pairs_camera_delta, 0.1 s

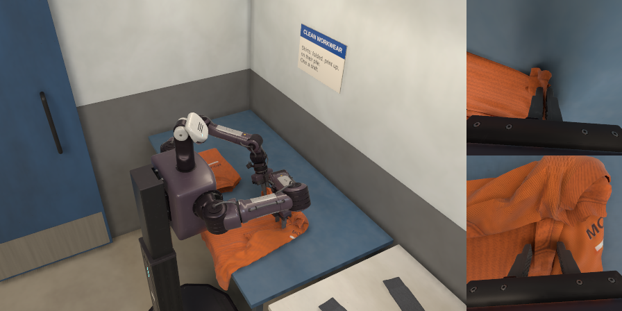R 228 323 1954, 8 78 62, 53 49 -69, 40. L 171 194 2099, 23 92 33, 79 -37 49, 4. Base. Camera 2237, -1 -81 -58

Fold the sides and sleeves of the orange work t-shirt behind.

R: position x=+0 y=+3 z=+3 rotation rx=+0.1 ry=+0.0 rz=+0.0 | L: position x=+0 y=+0 z=+0 rotation rx=+0.0 ry=+0.1 rz=+0.1 grip=-4 | base forward=+0 left=+0 turn_left=+0.0
